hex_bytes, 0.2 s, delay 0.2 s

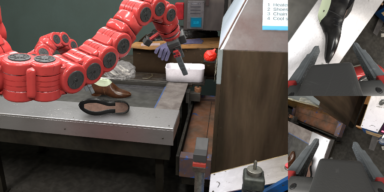R 133 344 1187, 35 83 44, 5 45 -89, 80. L -282 592 1595, 37 93 1, 45 -17 -87, 80. Camera 727, -1 37 93, 100 2 0

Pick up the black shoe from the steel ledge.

7FD7FB8028017FF7FF0007FE7FC7FE8018007FE000
